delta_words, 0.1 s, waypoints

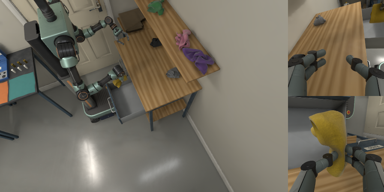R -285 1264 802, -9 95 29, -38 -30 87, 10, tips 0 -3 143, 12 24 147, -12 23 146. L -256 1188 1175, 59 57 -57, -80 34 -49, 44, tips 0 31 145, 12 -30 147, -12 -30 146. Base. Camera 2148, -6 90 44, 100 6 0

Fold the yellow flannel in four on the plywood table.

R left 8 down 30 near 3 tipnear 3 tipright 3 close 10t500515491i500483494m500484495 L right 0 tipaway 0 open 1t500500500i500500500m500500500 B500500500
